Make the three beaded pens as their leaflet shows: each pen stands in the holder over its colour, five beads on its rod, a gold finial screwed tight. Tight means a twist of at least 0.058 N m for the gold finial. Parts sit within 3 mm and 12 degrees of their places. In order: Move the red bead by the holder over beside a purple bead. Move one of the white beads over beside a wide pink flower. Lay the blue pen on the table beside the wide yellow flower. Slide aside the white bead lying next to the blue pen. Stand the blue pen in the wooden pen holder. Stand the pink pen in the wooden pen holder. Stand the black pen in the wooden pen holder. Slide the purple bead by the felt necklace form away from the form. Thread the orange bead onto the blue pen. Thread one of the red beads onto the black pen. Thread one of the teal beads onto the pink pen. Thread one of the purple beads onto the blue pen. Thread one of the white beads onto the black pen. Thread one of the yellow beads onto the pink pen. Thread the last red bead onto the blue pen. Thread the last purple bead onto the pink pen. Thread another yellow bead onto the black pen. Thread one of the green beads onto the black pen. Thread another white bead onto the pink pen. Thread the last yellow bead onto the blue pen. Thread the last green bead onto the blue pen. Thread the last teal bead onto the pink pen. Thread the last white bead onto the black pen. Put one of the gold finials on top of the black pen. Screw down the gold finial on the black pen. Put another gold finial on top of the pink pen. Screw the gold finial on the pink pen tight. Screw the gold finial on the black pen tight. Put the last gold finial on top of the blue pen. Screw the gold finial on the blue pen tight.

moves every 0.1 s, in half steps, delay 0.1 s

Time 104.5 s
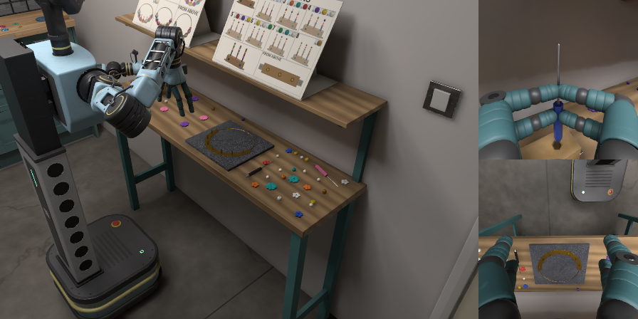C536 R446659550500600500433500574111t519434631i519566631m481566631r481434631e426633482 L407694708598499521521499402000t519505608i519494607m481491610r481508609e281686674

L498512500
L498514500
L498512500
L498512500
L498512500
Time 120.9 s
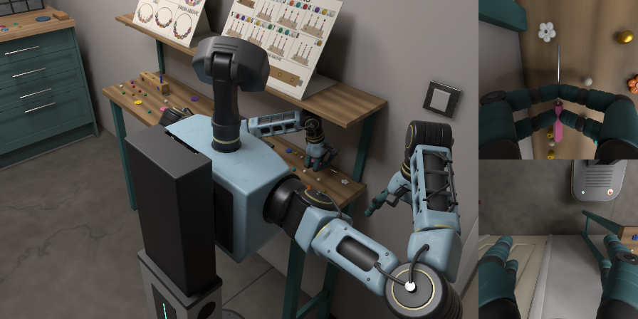C536 R587659412499600500432499574111t519434631i519566631m481566631r481434631e567632344 L574718543534593509431532435000t519506607i519495607m481491609r481509609e480684541

L476484514506472464500
L476484514502474464500
L476484514500476462500e432530497
L478484516498476462500
L478484516498476460500
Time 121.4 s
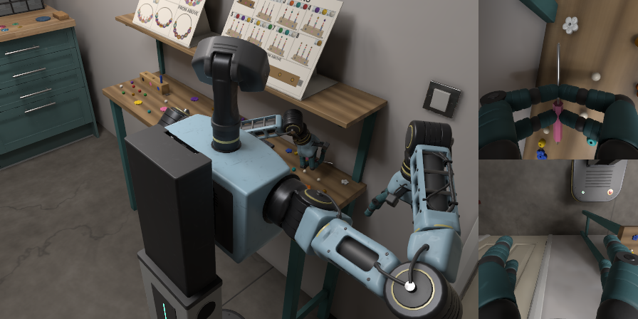C536 R587659412499600500432499574111t519434631i519566631m481566631r481434631e567632344 L570715546553583518452547426000t519506607i519495607m481491609r481509609e469688542

L476484514496478459500
L476484514494480459500
L476482516490480459500
L476484516488482457500
L476484516486482456500
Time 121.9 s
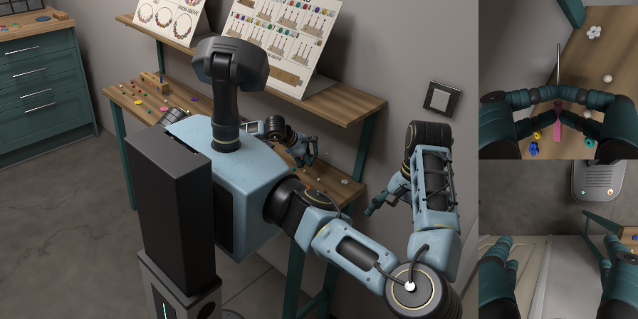C536 R587659412499600500432499574111t519434631i519566631m481566631r481434631e567632344 L566711549571566525479553418000t519506607i519495607m481491609r481509609e455693540

L476484514486484456500
L476484514484486456500
L474484513482488456500
L474484515480490456500
L476484514478490456500e453528451
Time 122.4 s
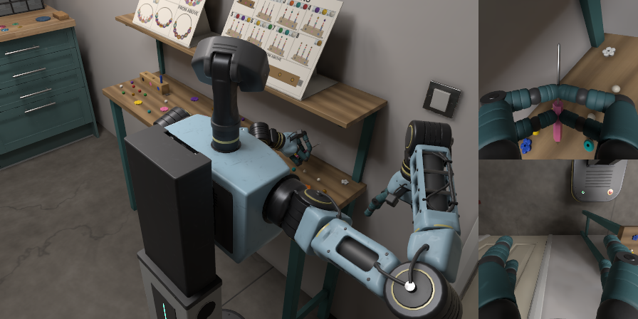C536 R587659412499600500432499574111t519434631i519566631m481566631r481434631e567632344 L562707552587542527506544410000t519506607i519495607m481491609r481509609e439696534

L476484516476492457500e462536438
L476486516474494457500e471542429
L474486517474494457500e475534433
L474486517472496457500e475526445
L474486517472498457500e473508467
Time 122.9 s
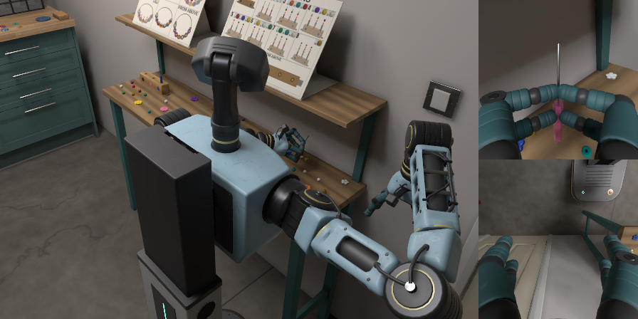C536 R587659412499600500432500574111t519434631i519566631m481566631r481434631e568633344 L558704555594522525519525405000t519506607i519495607m481491609r481509609e433702524

L470486519472500459500m500510493
L457488530475500465500
L442490540479500472500
L422494552486500480500
L407496563
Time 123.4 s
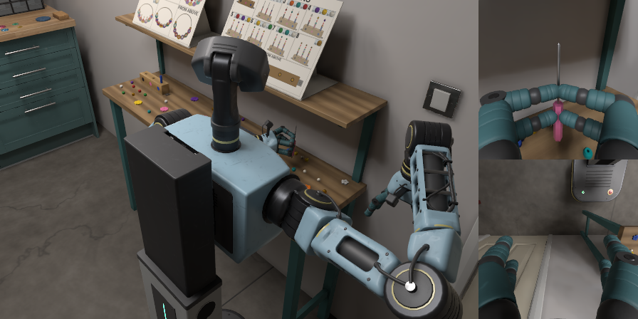C536 R587659412499600500432499574111t519434631i519566631m481566631r481434631e568632344 L550701561597502523522502403000t519506607i519495607m481491609r481509609e425697525

L399494568
L399488568
L416466558e456378534
L435440544e469390523
L463412524e471412507
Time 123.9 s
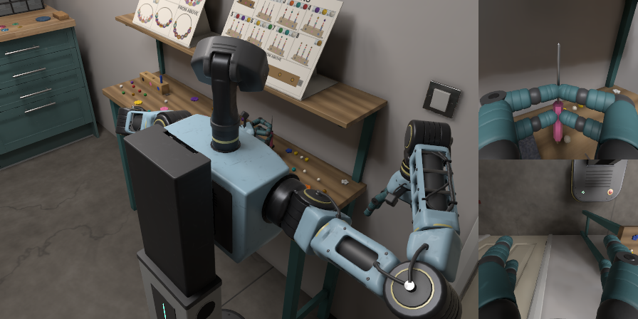C536 R587659412500600500432500574111t519434631i519566631m481566631r481434631e568633344 L530698574597500523523499403000t519506607i519495607m481491609r481509609e411670537

L485396507
L498416500
L498450498
hold
hold
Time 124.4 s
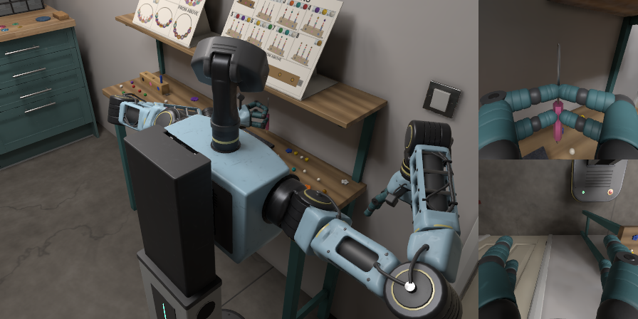C536 R587659412500600500432500574111t519434631i519566631m481566631r481434631e568633344 L527683576597500522522500403000t519506607i519495607m481491609r481509609e406659537

hold
hold
hold
hold
hold
